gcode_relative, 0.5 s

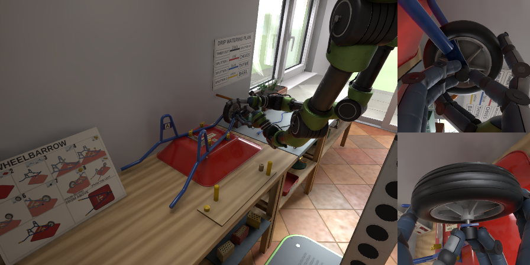R 629 -94 182, 75 48 -45, -4 -65 -76, 126, tips 0 -70 145, 12 76 145, -12 75 146. L 589 -90 178, 100 -4 -3, 3 0 100, 11, tips 0 15 144, 12 -12 146, -12 -13 146. Base. Camera -59 967 730, 58 -66 -48, -75 -66 1

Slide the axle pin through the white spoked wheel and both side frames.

T1 M100 (thumb) 0.0 -29.1 -5.0
T1 M100 (index) 0.0 23.5 -7.7
T1 M100 (middle) 0.0 22.5 -6.7
T2 G91 G1 X0.0 Y0.0 Z0.0 A0.0 B0.0 C0.0 S15.7
T2 M100 (thumb) 0.0 20.2 7.5
T2 M100 (index) 0.0 -18.4 6.3
T2 M100 (middle) 0.0 -20.3 7.3
